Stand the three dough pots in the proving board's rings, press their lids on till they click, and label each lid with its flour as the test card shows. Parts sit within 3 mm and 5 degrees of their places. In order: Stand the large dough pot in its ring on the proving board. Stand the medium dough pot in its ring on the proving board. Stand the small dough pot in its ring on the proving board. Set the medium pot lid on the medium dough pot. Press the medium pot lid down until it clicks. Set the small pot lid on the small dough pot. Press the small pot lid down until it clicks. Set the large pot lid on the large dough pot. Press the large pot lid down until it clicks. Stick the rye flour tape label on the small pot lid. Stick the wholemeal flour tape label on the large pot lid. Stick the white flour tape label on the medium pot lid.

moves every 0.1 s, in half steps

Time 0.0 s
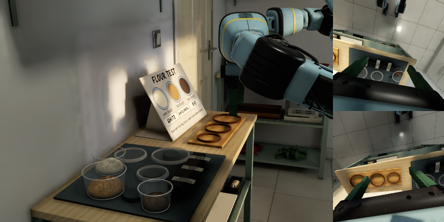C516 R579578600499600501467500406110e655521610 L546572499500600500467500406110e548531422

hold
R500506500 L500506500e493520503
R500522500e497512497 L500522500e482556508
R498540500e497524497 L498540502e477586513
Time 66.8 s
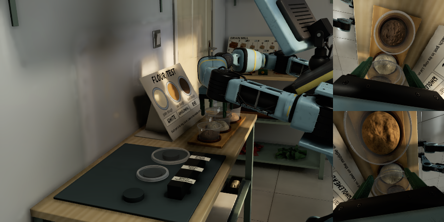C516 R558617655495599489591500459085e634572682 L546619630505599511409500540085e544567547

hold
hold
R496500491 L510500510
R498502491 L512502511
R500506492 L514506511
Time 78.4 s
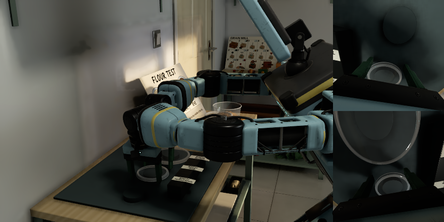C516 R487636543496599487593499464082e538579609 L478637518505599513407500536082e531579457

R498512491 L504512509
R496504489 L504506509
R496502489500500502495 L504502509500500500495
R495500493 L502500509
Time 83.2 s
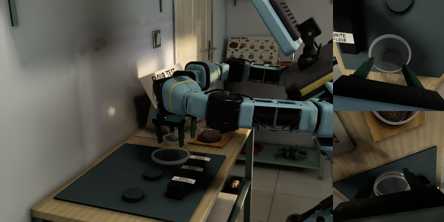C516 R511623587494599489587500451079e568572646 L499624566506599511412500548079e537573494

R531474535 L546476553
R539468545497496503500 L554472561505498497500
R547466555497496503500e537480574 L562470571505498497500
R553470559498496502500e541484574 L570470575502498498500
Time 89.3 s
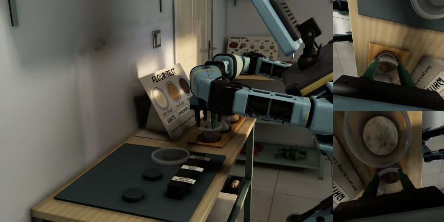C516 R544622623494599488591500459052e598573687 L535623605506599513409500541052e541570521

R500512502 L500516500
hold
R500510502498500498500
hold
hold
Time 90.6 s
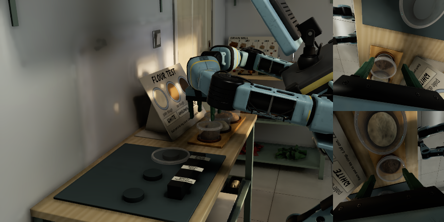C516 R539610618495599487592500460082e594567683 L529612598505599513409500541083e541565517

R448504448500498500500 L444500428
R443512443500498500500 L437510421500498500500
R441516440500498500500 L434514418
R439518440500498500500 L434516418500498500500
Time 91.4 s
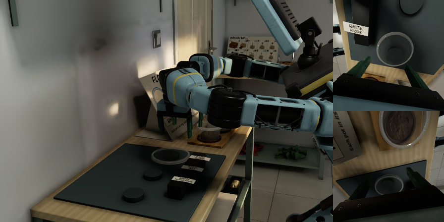C516 R514616593496599487593499463096e573569656 L502617563505599514407500537096e538570490

R446520445 L440520426500498500500
R453524451500498502500 L447522433
R463532463 L459530452
R475540476 L472538467498498502500
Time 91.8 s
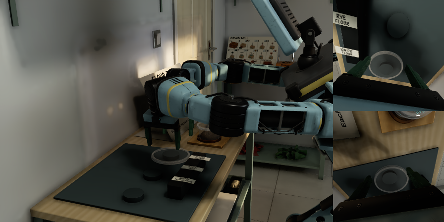C516 R505622584496599487593499464096e567573641 L492623550505599514407500537096e538573484

R488544487e495516485 L487544485
R495540495 L497538497500498500500e501512494
R500528500 L500530500
R500518500 L500516500
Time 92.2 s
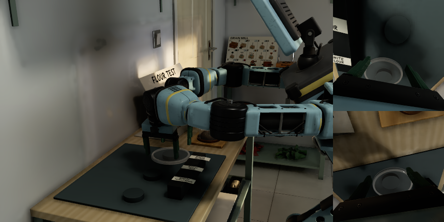C516 R504630583495599487593500464096e566576638 L491630549505599513407500536096e538576483

L500508500
L500502500
hold
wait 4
R498500500
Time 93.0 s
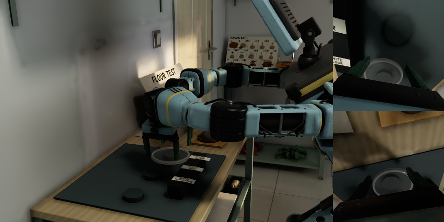C516 R504630583495599487593500464096e566577639 L491631549505599513407500536096e538577483

hold
hold
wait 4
R502502500 L500504500
R502506502 L502508500
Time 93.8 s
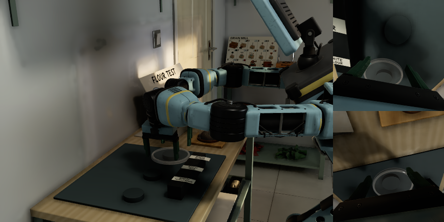C516 R504630583495599487593500464096e566577638 L491631549505599513407500535096e538577483

R502512502 L504516501
R503516503 L502520500
R502520500 L502526502
R500522498 L503526505
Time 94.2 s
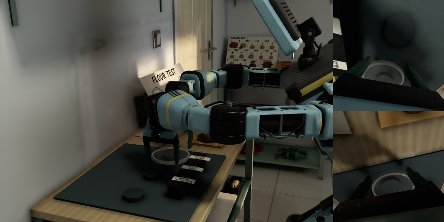C516 R504634583495599487593500464096e566579639 L491635549505599513407500535096e538579483

R499520494 L505520507
R498512491 L504512509
R496506489 L504506509
R496502491500500500496 L504502509500500500496
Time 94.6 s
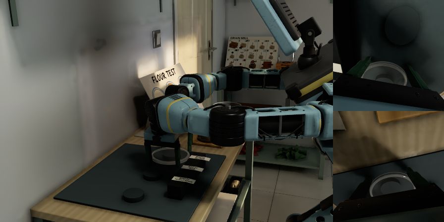C516 R504636582495599487593500464096e566580638 L492638551505599513406500535096e538580483

R497502493 L504502509
R498500491
R498500491
L506500511
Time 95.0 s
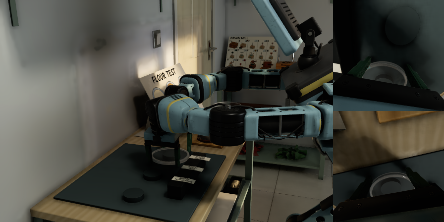C516 R504637582496599488593500464093e566581637 L492638551504599512406500535093e538580484

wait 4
R496498489 L506498511
R496494489 L505494513
R496488489 L505486513
R498480489 L507478514
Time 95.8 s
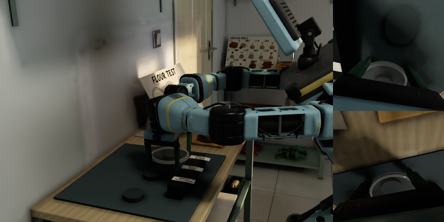C516 R503636582496599488593499464093e566580636 L492637551504599512406500535093e538580484

R498468491 L507468516
R498456498 L508460520
R497446503 L509448526
R498438508e504464509 L508440530
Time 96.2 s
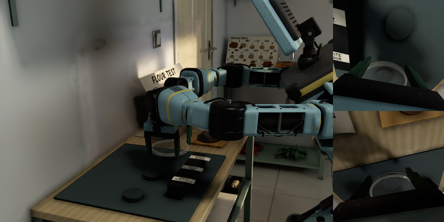C516 R504628583496599488593500464093e566576637 L492629552504599512406500535093e538576485

R498436510 L507436534
R499440512 L509440535
R498448510 L509448533
R498456508 L508458530
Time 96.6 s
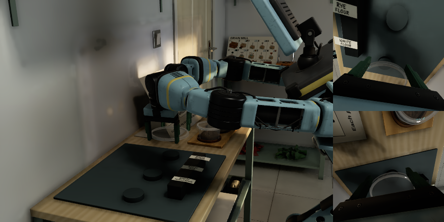C516 R504616588496599488593500464093e567570640 L492617557504599512406500535093e538570490

R498468502 L507470524
R498480498 L508480520
R497488493
hold
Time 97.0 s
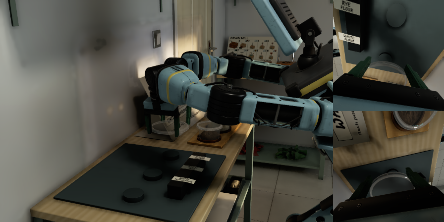C516 R504611590496599488593500464093e568568641 L492613559504599512406500535093e538568493

hold
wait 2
B499499498
B499499495
B498498492
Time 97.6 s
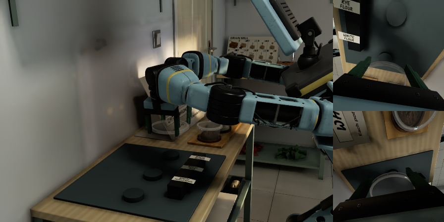C516 R505611591496599488593500464093e569568642 L493612560504599512406500535093e538568493

B497497489
B496496487
B496496486
B495496485
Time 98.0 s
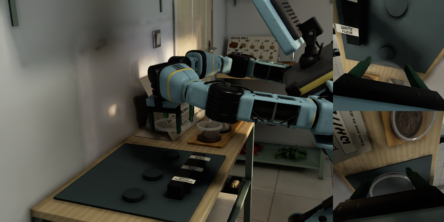C516 R508611597495599488592500460093e574568646 L495612567505599512408500539093e537568499

B495496484
B495495483
B495495483
B495495483
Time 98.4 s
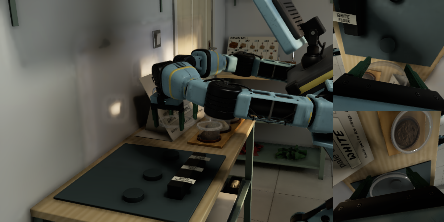C516 R513611606495599489590499456093e581568651 L498613576505599511410500543093e537568506

B496496485
B496496486
B496497488
B497497489
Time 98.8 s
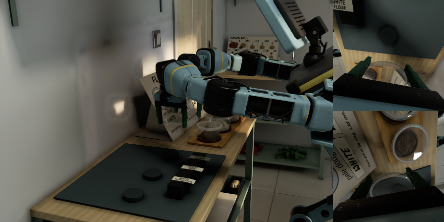C516 R517611613494599489588499452093e587568655 L501613584506599511412500547093e538568512

R496498489 B498498492
B499499495
hold
B499499498
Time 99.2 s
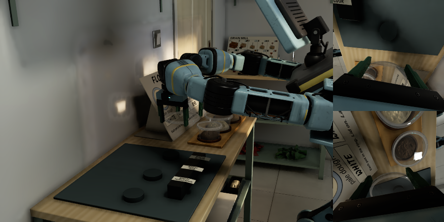C516 R519611616494599489587500450093e590568657 L502613587506599511412500548093e538568515

B499499497
B498498494
B497498492
B497497489
